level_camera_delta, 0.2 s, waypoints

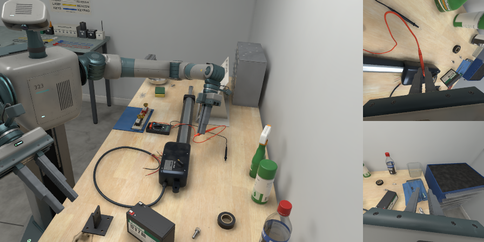R -223 470 431, 72 58 -38, -47 0 -88, 27. L 123 663 1030, -18 84 -51, 44 -39 -81, 8. Base. Camera 1721, 3 51 86, 100 -6 0

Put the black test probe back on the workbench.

R500500500 L517497509505479512492 B500500500
